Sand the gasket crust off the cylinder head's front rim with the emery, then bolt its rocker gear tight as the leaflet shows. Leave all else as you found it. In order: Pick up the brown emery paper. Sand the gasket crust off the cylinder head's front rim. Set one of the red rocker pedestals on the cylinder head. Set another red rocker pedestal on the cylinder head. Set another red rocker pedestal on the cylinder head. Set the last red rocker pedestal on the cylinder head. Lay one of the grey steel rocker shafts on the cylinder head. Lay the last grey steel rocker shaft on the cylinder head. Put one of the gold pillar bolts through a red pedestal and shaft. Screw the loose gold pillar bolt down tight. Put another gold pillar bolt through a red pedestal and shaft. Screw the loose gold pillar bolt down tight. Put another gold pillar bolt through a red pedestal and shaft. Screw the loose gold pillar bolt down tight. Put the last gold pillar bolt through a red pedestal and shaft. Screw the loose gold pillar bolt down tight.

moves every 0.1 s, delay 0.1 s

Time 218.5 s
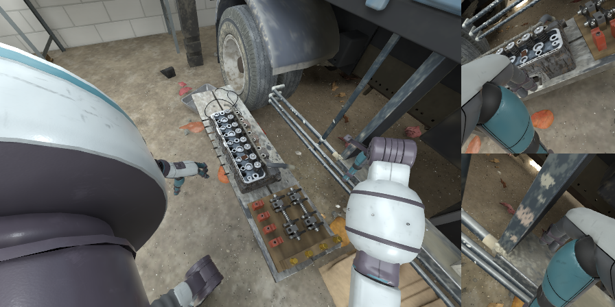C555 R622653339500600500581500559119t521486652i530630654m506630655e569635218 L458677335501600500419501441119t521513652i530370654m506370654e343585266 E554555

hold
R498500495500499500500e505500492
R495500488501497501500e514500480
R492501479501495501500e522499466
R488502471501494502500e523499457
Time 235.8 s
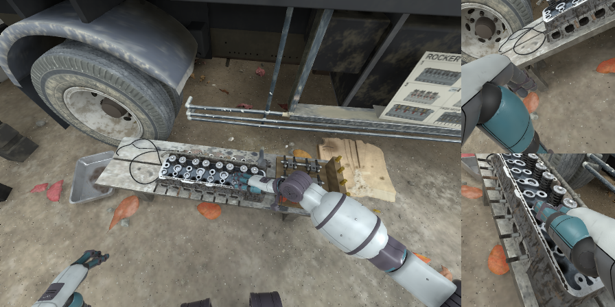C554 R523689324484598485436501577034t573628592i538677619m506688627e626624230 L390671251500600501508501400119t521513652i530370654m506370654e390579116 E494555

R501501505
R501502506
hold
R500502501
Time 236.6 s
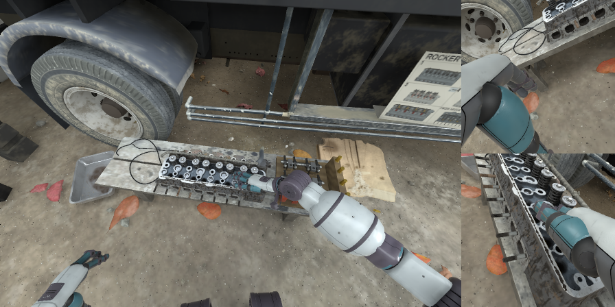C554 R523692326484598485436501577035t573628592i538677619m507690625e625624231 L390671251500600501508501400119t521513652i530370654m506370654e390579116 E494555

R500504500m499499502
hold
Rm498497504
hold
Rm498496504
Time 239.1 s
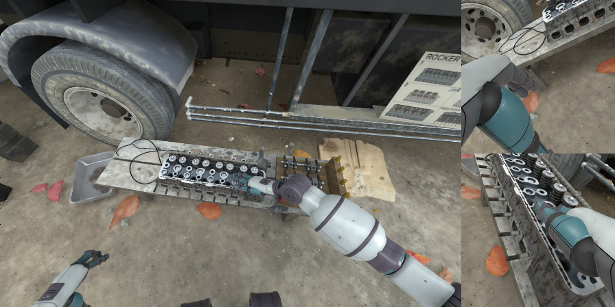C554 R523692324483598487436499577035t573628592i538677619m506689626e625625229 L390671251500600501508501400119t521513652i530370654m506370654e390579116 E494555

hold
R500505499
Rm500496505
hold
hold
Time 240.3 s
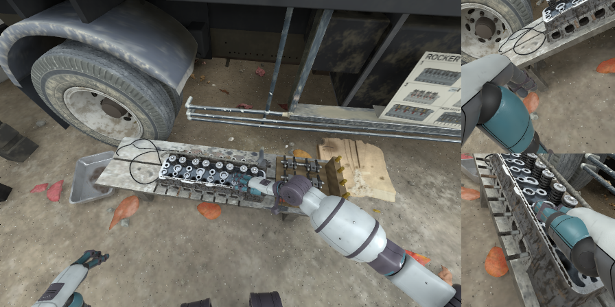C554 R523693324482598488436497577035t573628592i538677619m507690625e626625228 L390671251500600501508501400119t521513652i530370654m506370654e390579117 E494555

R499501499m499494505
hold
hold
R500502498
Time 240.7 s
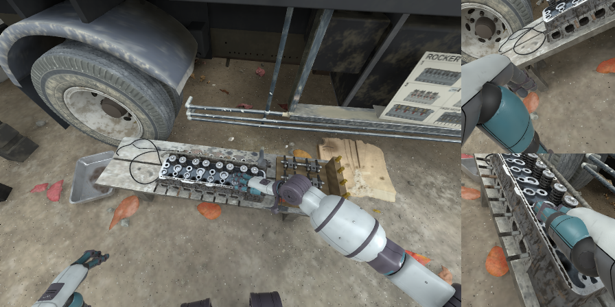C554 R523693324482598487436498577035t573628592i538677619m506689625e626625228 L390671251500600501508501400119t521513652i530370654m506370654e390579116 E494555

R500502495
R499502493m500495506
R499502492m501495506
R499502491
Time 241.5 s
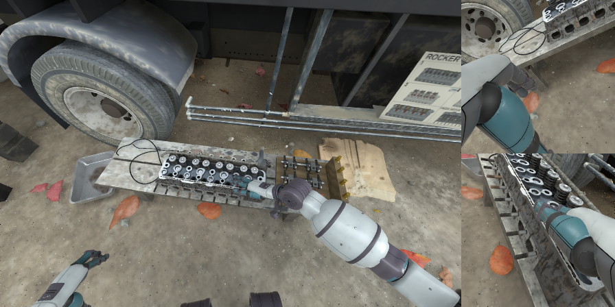C554 R522692319483598487436499577036t573628592i538677619m507691625e626625225 L390671251500600501508501400119t521513652i530370654m506370654e390579116 E494555

R499503491
R499503490m500493507
R499502490m500492508
R499503491m499494506
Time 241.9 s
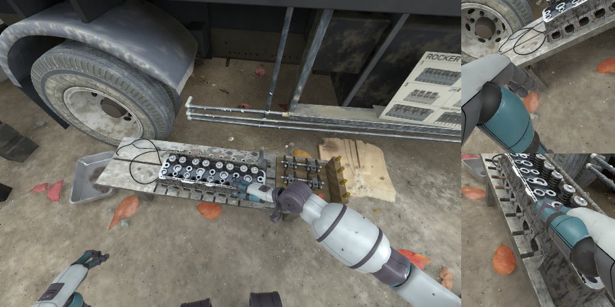C554 R521692316483598487436499577035t573628592i538677619m508690626e626624223 L390671251500600501508501400119t521513652i530370654m506370654e390579116 E494555

R499503491m499493507
R499503491m498494506
R499503492
R499503493
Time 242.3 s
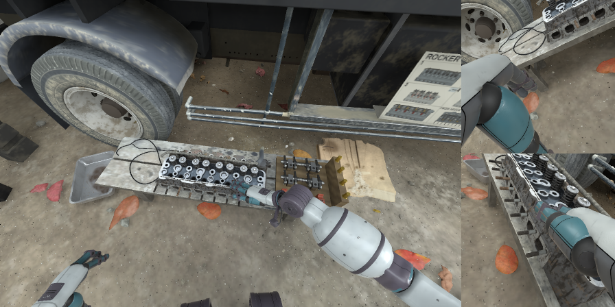C554 R520692313483598487436499577035t573628592i538677619m507689626e627624221 L390671251500600501508501400119t521513652i530370654m506370654e390579116 E494555

Rm499494507
hold
Rm499494506
Rm499495506
R500503498m499495505
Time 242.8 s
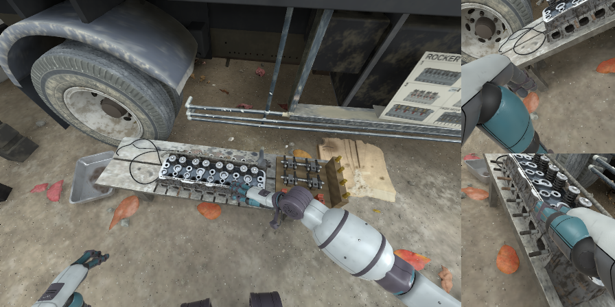C554 R520692312483598487436498577035t573628592i538677619m507689627e627624220 L390671251500600501508501400119t521513652i530370654m506370654e390579116 E494555

R500503495
R499502493m499495505
R499502491
R499503491
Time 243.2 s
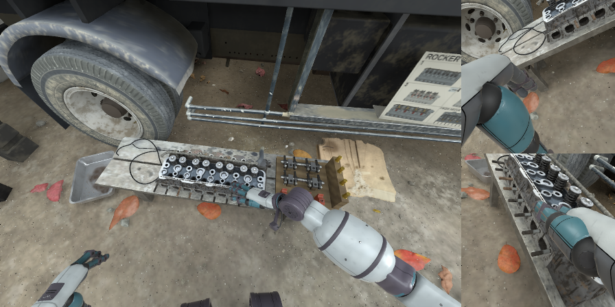C554 R520692311483598487436499577035t573628592i538677619m506689627e627624219 L390671251500600501508501400119t521513652i530370654m506370654e390579116 E494555

R499503492
R499502493m500496505
Rm501496505
hold
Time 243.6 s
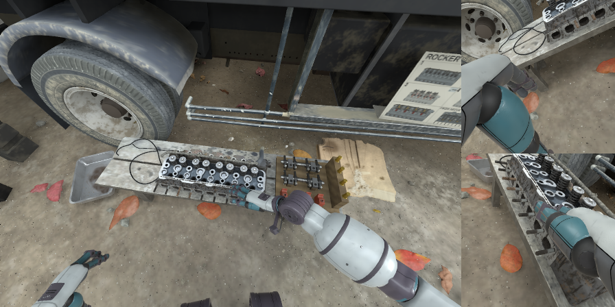C554 R520692308483598487436499577035t573628592i538677619m505689626e627624217 L390671251500600501508501400119t521513652i530370654m506370654e390579116 E494555

hold
R497503500m501496504
R492503500
R484503501
R477503503
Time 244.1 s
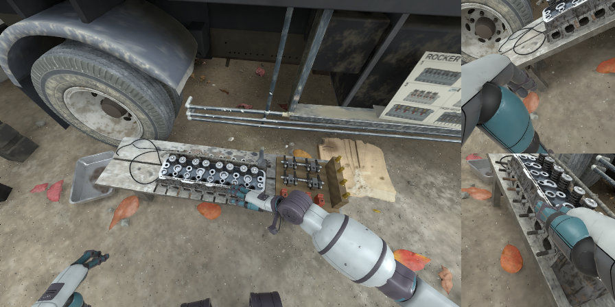C554 R518692308483598487436499577035t573628592i538677619m507689626e626625217 L390671251500600501508501400119t521513652i530370654m506370654e390579116 E494555

R471503504
R468503504
R465503505m499496504
R465503505
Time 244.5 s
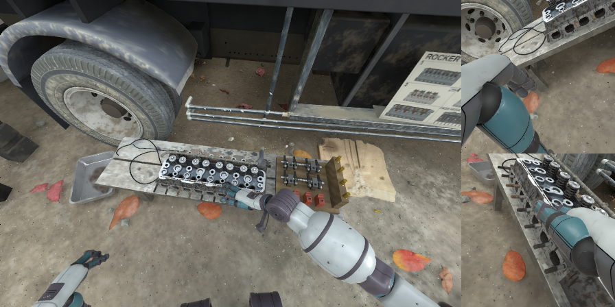C554 R507692310483598487436499577035t573628592i538677619m507689626e617631220 L390671251500600501508501400119t521513652i530370654m506370654e390579116 E494555

R465503505m499496504
R465503504
R465503505m499496505
R466503505
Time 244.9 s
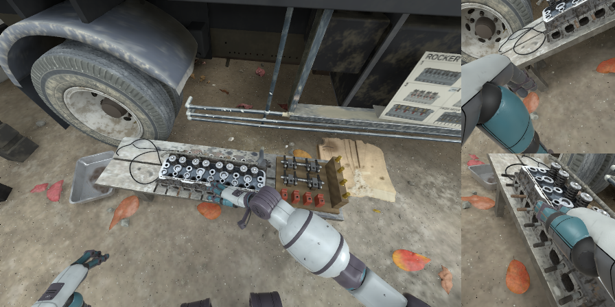C554 R493692313483598487436499577035t573628592i538677619m507690625e605638224 L390671251500600501508501400119t521513652i530370654m506370654e390579116 E494555

R466503505
R465503505m499495506
R465503504
R466503505
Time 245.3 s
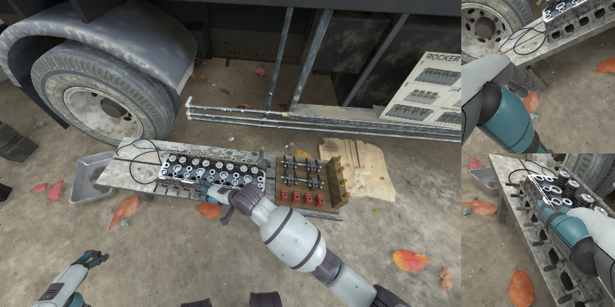C554 R479692315483598487436499577036t573628592i538677619m506691625e592643228 L390671251500600501508501400119t521513652i530370654m506370654e390579116 E494555

R465503505m499494506
R465504504
R465504504m500494506
R466504505
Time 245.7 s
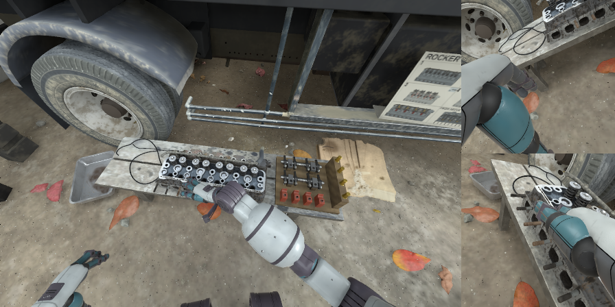C554 R465692318482598487436499577035t573628592i538677619m506690625e579646232 L390671251500600501508501400119t521513652i530370654m506370654e390579116 E494555

R466503504m500494507
R466504505
R465504505
R465504505
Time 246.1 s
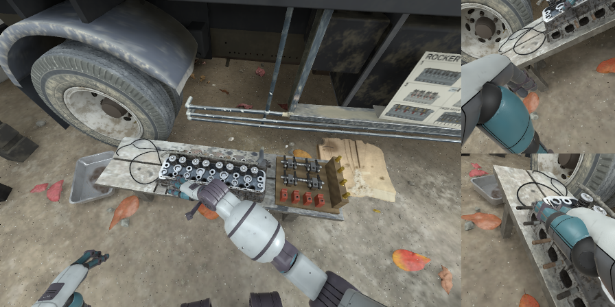C554 R451692321482598487436498577035t573628592i538677619m506690625e566648236 L390671251500600501508501400119t521513652i530370654m506370654e390579116 E494555

R466504504
R469504504
R474504503
R480504502m499494507
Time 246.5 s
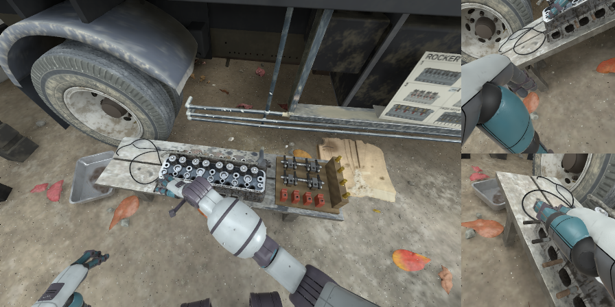C554 R437692323482598488436498577035t573628592i538677619m506690625e554648240 L390671251500600501508501400119t521513652i530370654m506370654e390579116 E494555

R487504501
hold
hold
R500504499
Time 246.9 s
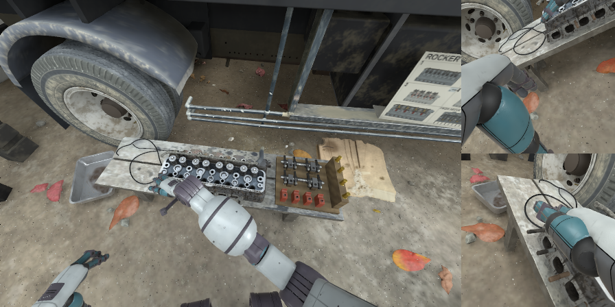C554 R431692324482598488436498577035t573628592i538677619m506690626e549648242 L390671251500600501508501400119t521513652i530370654m506370654e390579116 E494555

Rm500494507
R503504498
R509504497m500494506
R517504496m499495505
R525504495
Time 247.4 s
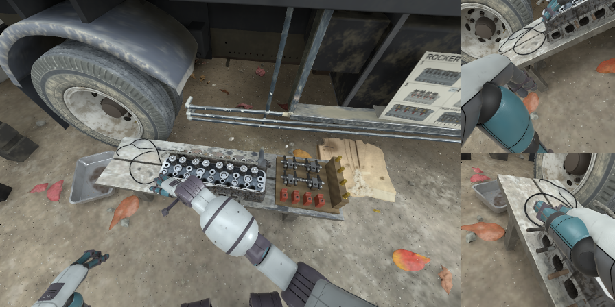C554 R434692324483598488436498577035t573628592i538677619m508690626e550648241 L390671251500600501508501400119t521513652i530370654m506370654e390579116 E494555

R531504494m497494506
R535504494
R536504494
R536504494
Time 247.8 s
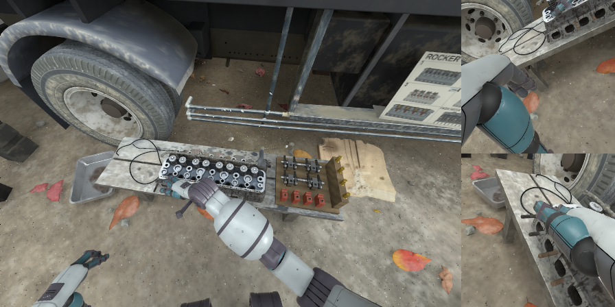C554 R446692321482598488436498576035t573628592i538677619m508689626e560648238 L390671251500600501508501400119t521513652i530370654m506370654e390579116 E494555

R536504493m496494506
R536504493
R536505493m496495506
R536504494m497494507
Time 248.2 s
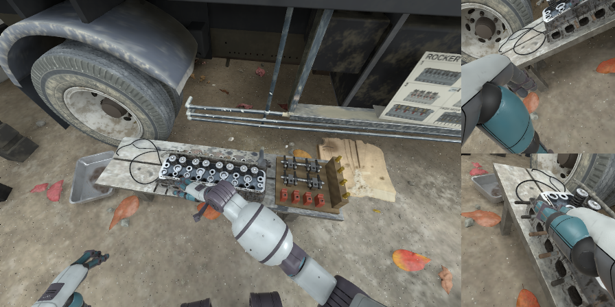C554 R460692319482598488436498576035t573628592i538677619m506689626e573648233 L390671251500600501508501400119t521513652i530370654m506370654e390579116 E494555

R537504493m497494507
R537504494
R536504493
R536504493
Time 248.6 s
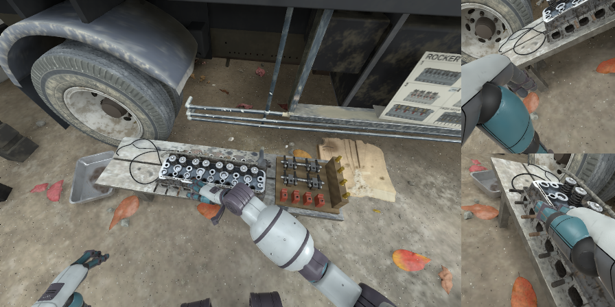C554 R475692316482598488435498576035t573628592i538677619m506690625e586645228 L390671251500600501508501400119t521513652i530370654m506370654e390579116 E494555

R537504493
R537504493
R536504494
R536504493
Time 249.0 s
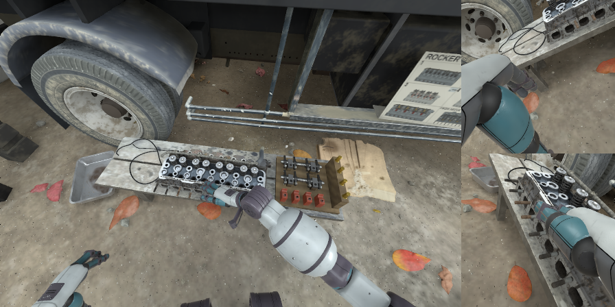C554 R489692313482598488436498576035t573628592i537677619m506690625e599641224 L390671251500600501508501400119t521513652i530370654m506370654e390579116 E494555

R536504493m497493507
R537504493
R536504493
R536504494
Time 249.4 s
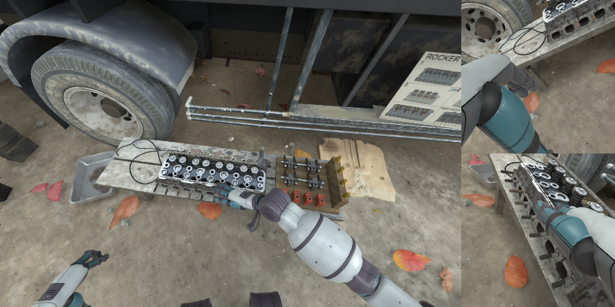C554 R504692310482598488435498576035t573628592i538677619m506690625e612635219 L390671251500600501508501400119t521513652i530370654m506370654e390579116 E494555

R536505493
R537504493
R537504493m498493508
R536504493
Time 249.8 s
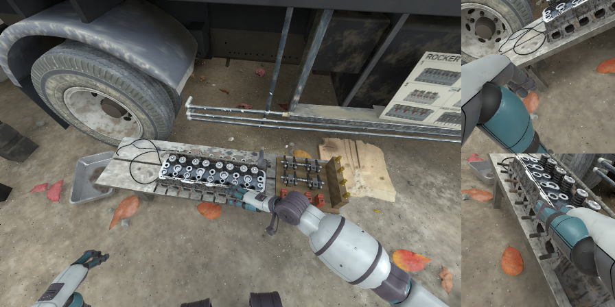C554 R518692308482598488436498576035t573628592i538677619m506690625e624626216 L390671251500600501508501400119t521513652i530370654m506370654e390579116 E494555

R536504493
R536504493
R537504493
R537504493m497492508
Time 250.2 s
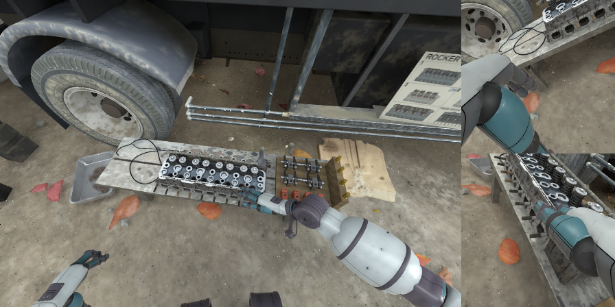C554 R533692305482598488436498576035t573628592i538677619m507690625e635616213 L390671251500600501508501400119t521513652i530370654m506370654e390579116 E494555

R535504493
R533504493
R529504494
R523504495
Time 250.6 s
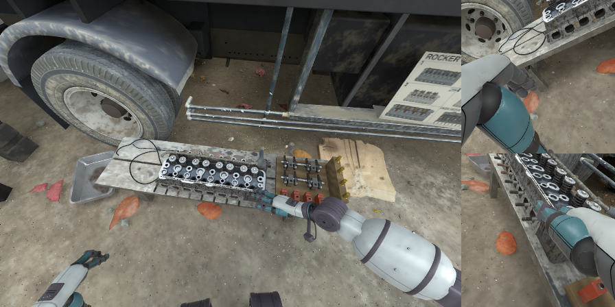C554 R546692303482598488436498576035t573628592i537677619m507689626e646605211 L390671251500600501508501400119t521513652i530370654m506370654e390579116 E494555

R515504497
hold
hold
hold
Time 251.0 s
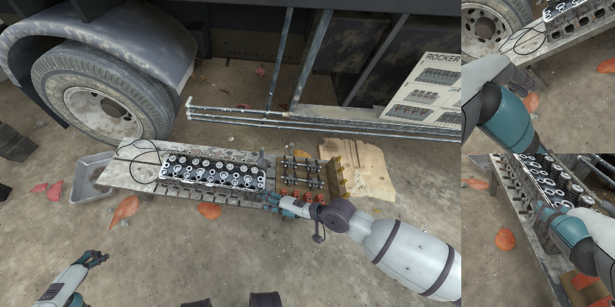C554 R551692302482598488436498576035t573628592i538677619m507689626e650599211 L390671251500600501508501400119t521513652i530370654m506370654e390579116 E494555

R498504499
R492504500m497494507
R484504501m497494507
R476504503
R470504504
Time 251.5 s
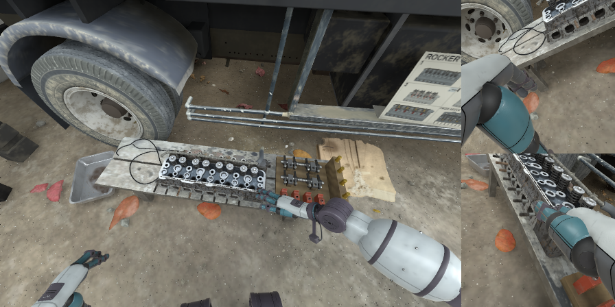C554 R548692302482598488436498577035t573628592i538677619m505690626e648602211 L390671251500600501508501400119t521513652i530370654m506370654e390579117 E494555

R466504504m500493507
R465504504
R464504505m501493507
R464504505
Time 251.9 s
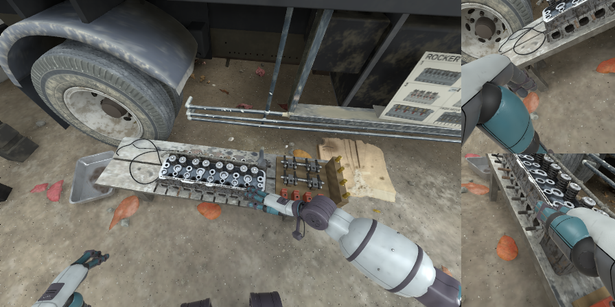C554 R535692305482598488436498577035t573628592i537677619m504689626e638613212 L390671251500600501508501400119t521513652i530370654m506370654e390579116 E494555

R464504504m501494507
R465503505m501494507
R464504504
R464503505
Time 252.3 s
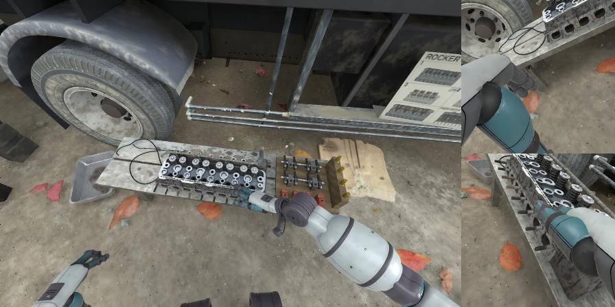C554 R520692308482598488436498577035t573628592i537677619m506690626e627624215 L390671251500600501508501400119t521513652i530370654m506370654e390579116 E494555

R464504504
R464504505
R464504505
R464503505
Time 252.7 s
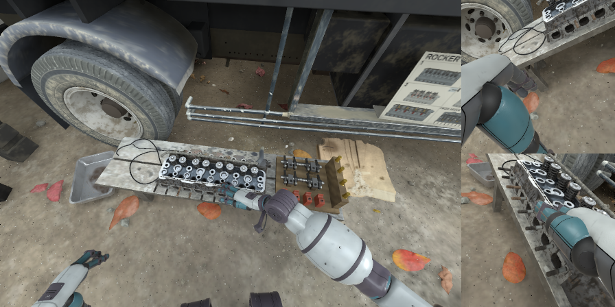C554 R506692310482598488436498577035t573628592i537677619m507689626e615633219 L390671251500600501508501400119t521513652i530370654m506370654e390579116 E494555

R464503505m499494506
R464504505
R464504505
R464504505
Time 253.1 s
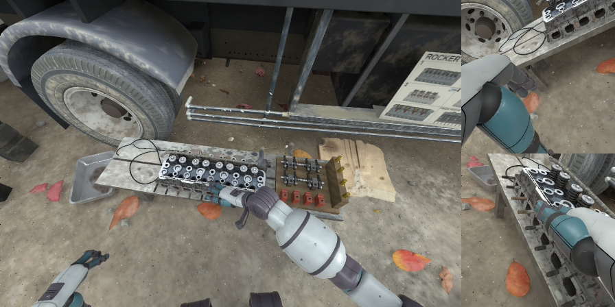C554 R491692313482598488436498577035t573628592i538677619m506689626e602639223 L390671251500600501508501400119t521513652i530370654m506370654e390579116 E494555

R464504504
R465504505
R464504505
R464504504
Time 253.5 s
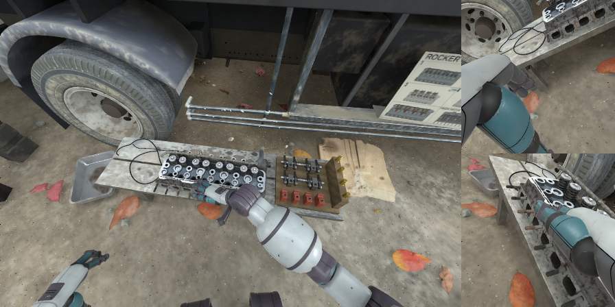C554 R477692316482598488436498577035t573628592i537677619m506689626e589644227 L390671251500600501508501400119t521513652i530370654m506370654e390579116 E494555

R464504505
R464504505
R464504505
R465504505m499495506
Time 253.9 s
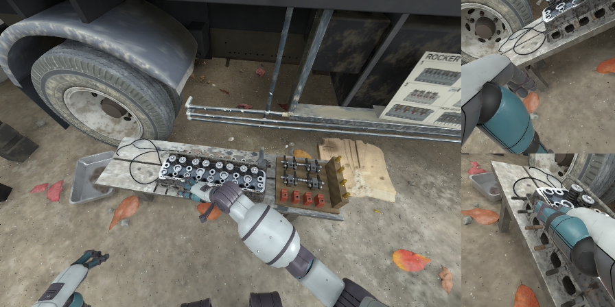C554 R462692319482598488436498577035t573628592i537677619m506689626e576647232 L390671251500600501508501400119t521513652i530370654m506370654e390579117 E494555

R465504504
R464504504
R464503505
R465503505
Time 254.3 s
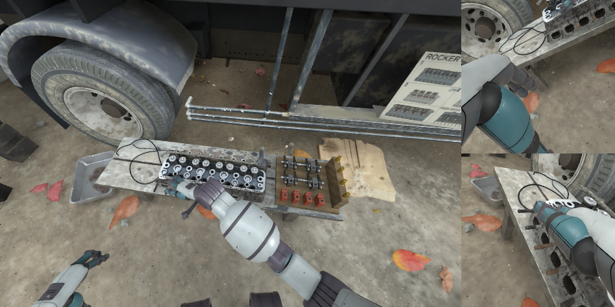C554 R447692321482598488436498577035t573628592i537677619m506690625e562649236 L390671251500600501508501400119t521513652i530370654m506370654e390579116 E494555

R467504505m500493507
R472504503
R479504503
hold
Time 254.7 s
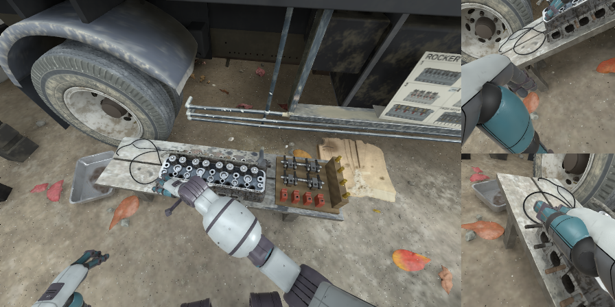C554 R434692324482598488436498577035t573628592i537677619m506689626e551648240 L390671251500600501508501400119t521513652i530370654m506370654e390579116 E494555

R503504498
R515504496
R525504495
R532504494
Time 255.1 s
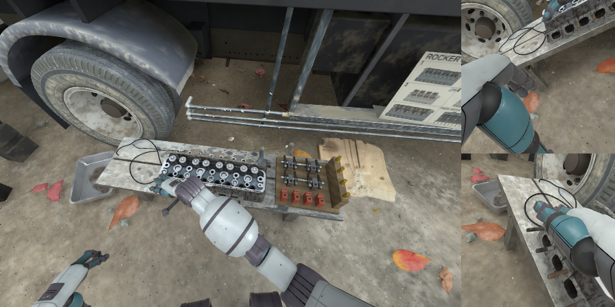C554 R434692324483598488436498577035t573628592i538677619m508689626e550648240 L390671251500600501508501400119t521513652i530370654m506370654e390579116 E494555

R535504494m497495506
R536504494
R536504494
R537504494m496494506
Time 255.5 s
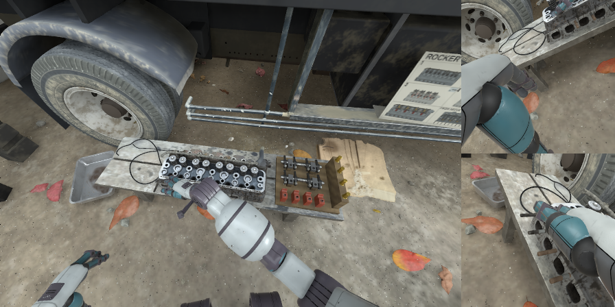C554 R447692321483598488436498576035t573628592i537677619m508690626e562649236 L390671251500600501508501400119t521513652i530370654m506370654e390579116 E494555

R537504493
R536504493
R536504493
R537504493
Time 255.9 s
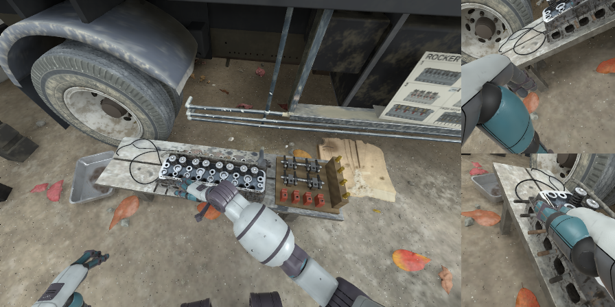C554 R462692319482598488435498576035t573628592i538677619m507689626e575647231 L390671251500600501508501400119t521513652i530370654m506370654e390579116 E494555

R537504493
R537504493m497495507
R537504494
R536504494
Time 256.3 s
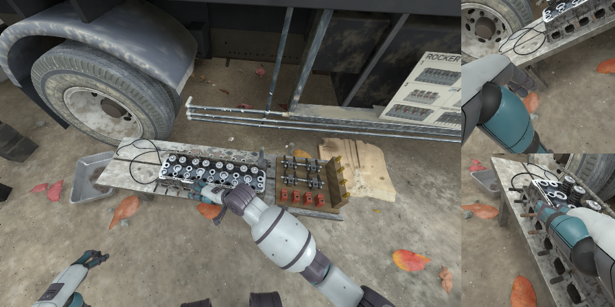C554 R477692316483598488436498576035t573628592i537677619m506690625e588644226 L390671251500600501508501400119t521513652i530370654m506370654e390579116 E494555

R536504494m497490510
R537504493m497489511
R537505492m497490510
R537505493m497494505
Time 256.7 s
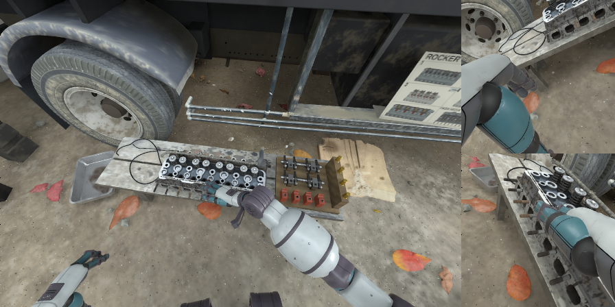C554 R491692313482598488436498576035t573628592i537677619m506689627e601640222 L390671251500600501508501400119t521513652i530370654m506370654e390579116 E494555

R537505493m497496504
R537504493
R537504493
R536504493
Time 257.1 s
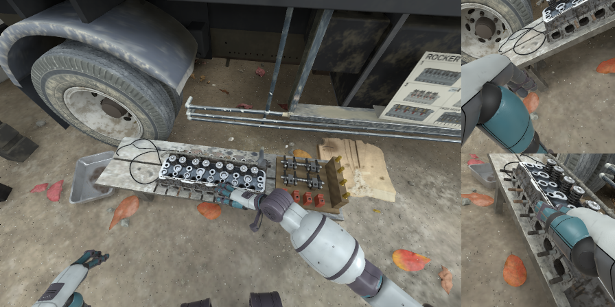C554 R506692310482598488436498576035t573628592i537677619m506690625e614633218 L390671251500600501508501400119t521513652i530370654m506370654e390579116 E494555

R537504494
R536503493
R537503493m498493507
R536504493
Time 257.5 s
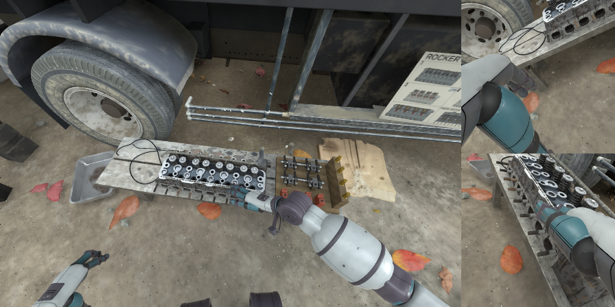C554 R520692308483598488436498576035t573628592i537677619m506691625e626625214 L390671251500600501508501400119t521513652i530370654m506370654e390579116 E494555

R537504493
R537504493
R537504493m498493507
R536504494m498493508
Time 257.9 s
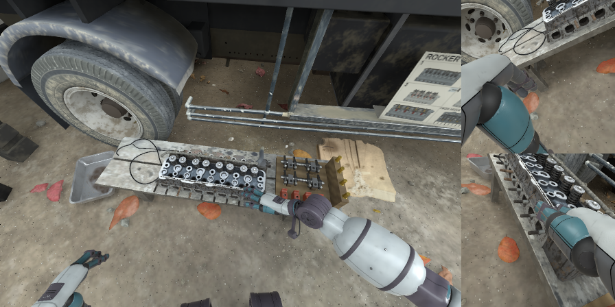C554 R535692305483598488436498576035t573628592i537677619m506690625e638614212 L390671251500600501508501400119t521513652i530370654m506370654e390579116 E494555

R534504493m498493508
R529504494
R523504495
R515504497
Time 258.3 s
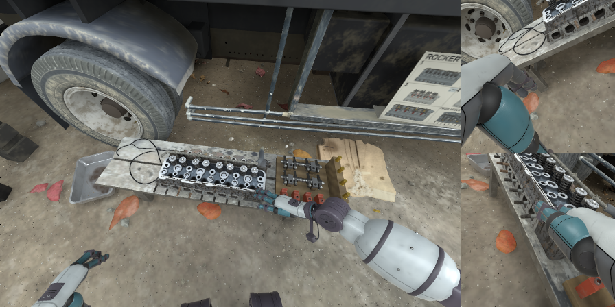C554 R548693302482598488436498577035t573628592i537677619m507690625e647603210 L390671251500600501508501400119t521513652i530370654m506370654e390579116 E494555

hold
hold
hold
R498504499m497492509
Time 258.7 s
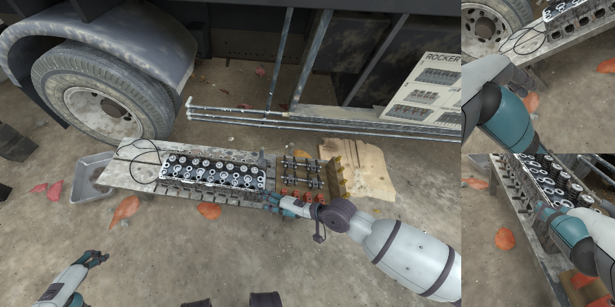C554 R552693302482598488436498577035t573628592i537677619m507690625e650600211 L390671251500600501508501400119t521513652i530370654m506370654e390579116 E494555

R492504500
R484504501
R475504502
R469504503
